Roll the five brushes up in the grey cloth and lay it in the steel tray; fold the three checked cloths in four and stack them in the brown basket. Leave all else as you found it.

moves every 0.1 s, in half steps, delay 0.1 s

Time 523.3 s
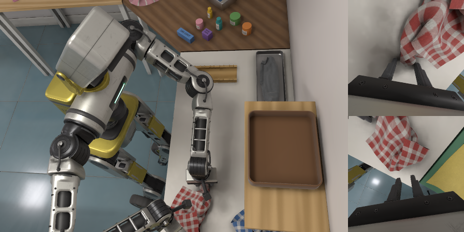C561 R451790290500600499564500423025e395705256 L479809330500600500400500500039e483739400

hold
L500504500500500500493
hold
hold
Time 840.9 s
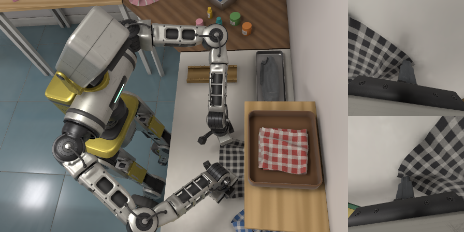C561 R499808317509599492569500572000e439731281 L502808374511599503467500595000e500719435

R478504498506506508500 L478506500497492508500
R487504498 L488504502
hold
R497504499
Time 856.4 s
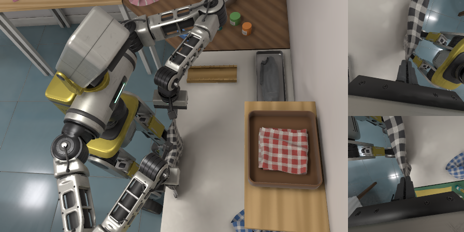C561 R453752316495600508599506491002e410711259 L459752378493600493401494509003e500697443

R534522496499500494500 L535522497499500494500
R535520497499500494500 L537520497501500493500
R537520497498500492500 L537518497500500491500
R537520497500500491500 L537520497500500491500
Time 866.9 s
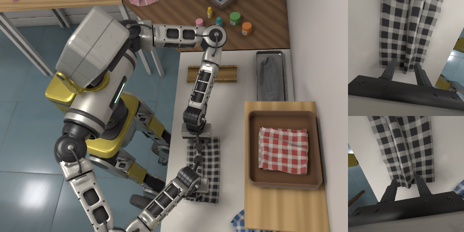C561 R472801322501600507600500490046e421733269 L477801368500600493400500510047e499724438

R508502532 L500502457494500501500
R505502527504500500500e515500508 L500502466496500500500e499500476
R503502519 L500500478496500500500
R503500510502500499500 L499500485
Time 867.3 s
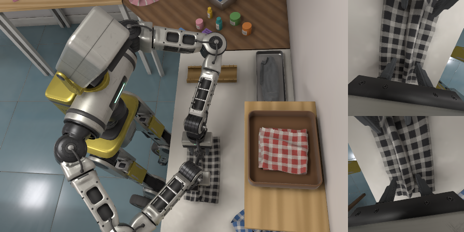C561 R474801330501599512600500490050e425735272 L477801358499599488400500510050e498725430

R500500504
hold
L500500500
R500500500
R500500500500500500506 L502500499500500500506
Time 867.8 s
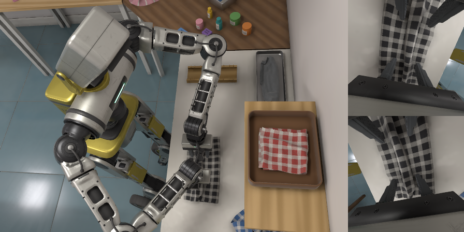C561 R474801331501599512600500490050e425735272 L477801357499599488400500510050e498726430

R504502500 L503500496
R508504498500500500519 L506502490500500500518
R512506498 L510506481
R512508498502500499505 L513508477500500500505
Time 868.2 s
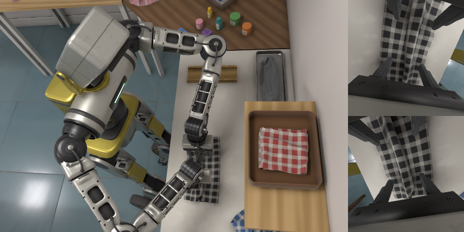C561 R475802331501599512600500490074e426735272 L477802356499599488400500510074e498726429

R511512499 L510510481
R508516498500500500500 L507514487
R506516499 L505516493
R504516500500500500494 L504516498500500500494
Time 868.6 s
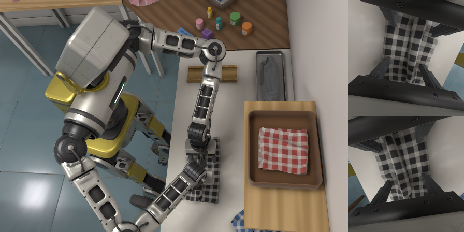C561 R477805330501599513600500490079e427736274 L480804352499599488400500510079e497728425

R503512501 L503512501
R504506500500500500495 L504506500500500500491
R506502499 L506502499
R506500499500500500494 L506500499500500500494
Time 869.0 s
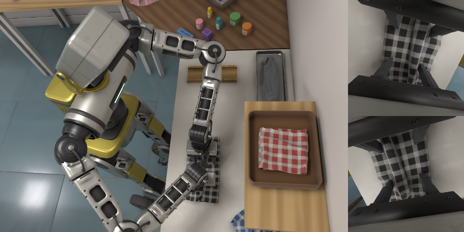C561 R478807330501599513600500490068e427737275 L480806352499599488400500510068e497729425

R507498501 L506500499
R507498501500500500493 L506500499499500498495
R506500499500500500494 L506500499
R505500497500500500496 L507500501500500500494
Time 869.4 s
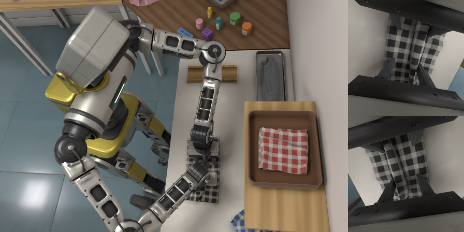C561 R480807330501599513600500490055e428737275 L482807351499599488400500510057e497729425

R506500499 L509500500
R507500501500500500489 L508500498500500500495
R506500499 L506500499
R506500499500500500495 L504500500500500500493
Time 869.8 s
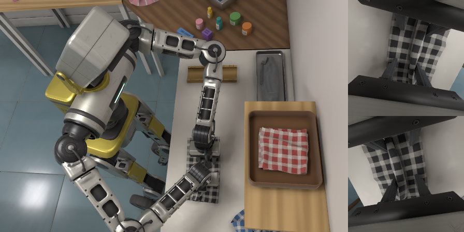C561 R481807330501599513600501490045e429737276 L483807351499599488400500510046e497728425

R506500499 L506500499
R506500499 L506500499500500500497
R504500500 L504500500
R503500501499500498497
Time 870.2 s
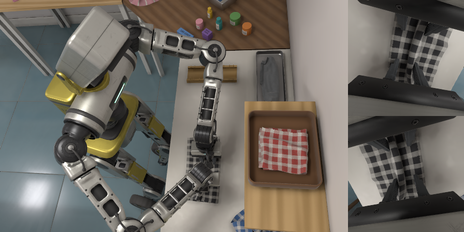C561 R482807330501599513600501490040e429737276 L485807351499599488401500510036e497728425

L502500499
R500500500500500500500
hold
hold
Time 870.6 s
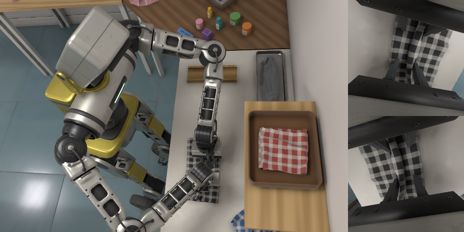C561 R483807330501599513600500490037e429737276 L485807351499599488400500510036e497728425

R500498500 L500496500
R500494500 L498494501500500500503
R501492497 L501490502
R501492497500500500497 L501490502500500500496
R502494499 L501494502
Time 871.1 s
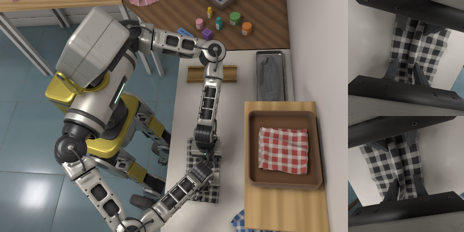C561 R483806330501599512600500490037e429737276 L485805351499599488400500510039e497728425

R503496501498500501495 L503498501501500502496
R505498502 L504500500
R504502500500500500500 L506502499500500500497
R504504498
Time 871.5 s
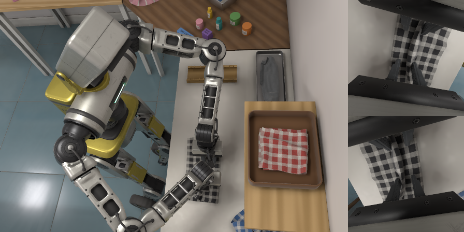C561 R483805330501599512600500490029e430736276 L486804351498599488400500510030e497727426

R504504498 L502504499
R503506501 L502508499
R500508500501500502497 L500510500
R500510500 L500508500
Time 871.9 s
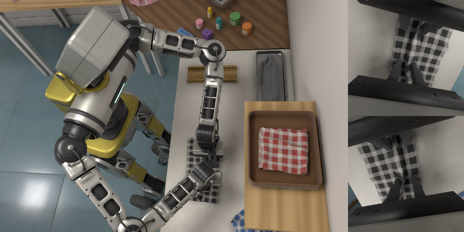C561 R484806330501599512600500490029e430737277 L486805351499599488400500510027e497728426

R500510500 L500508500
R500508500 L500508500501500502500
R500504500 L500506500
hold
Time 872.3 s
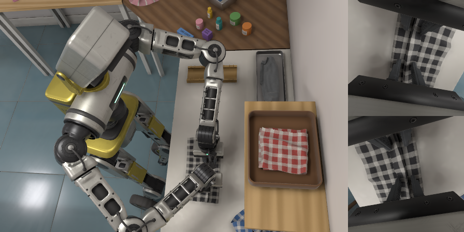C561 R484807330500599512600501490026e430737277 L486807351498599488400499510027e497729425

hold
R500502500
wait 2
R498502501500500500503 L500500500500500500503
R498502501500500500510 L498502501500500500509
R496502500 L496502500
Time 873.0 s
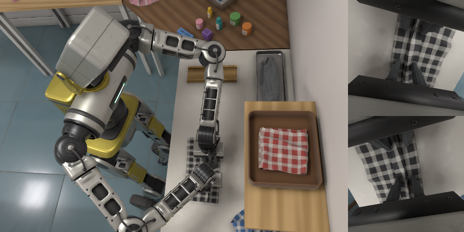C561 R484808330500599512600501490036e430737277 L486808351498599488400499510036e496729425

R494502501500500500509 L494502501499498498508
R491502500 L494502501
R491502500500500500508 L494500501500500500508
R493502499 L494502501
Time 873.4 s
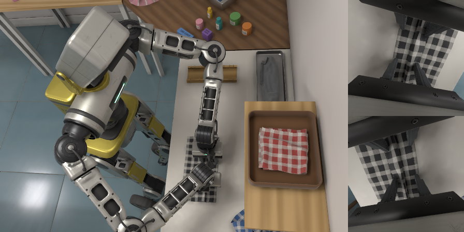C561 R483808330500599512600501490053e430737277 L485808351499599488400500509052e496729425

R493502499500500500508 L493502499500500500508
R493502499 L491500500
R494500501500500500509 L491500500500500500508
R492500502 L494502501
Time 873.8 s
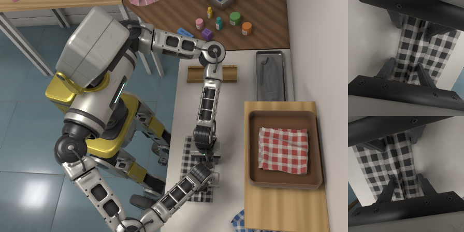C561 R481808330500599512600501490070e429738276 L483808352498599488400500509068e496729425

R492502502500500500508 L494502501500500500508e502494499
R494502501 L494500501
R493500499500500500509 L493500499500500500508
R491500500 L493502499
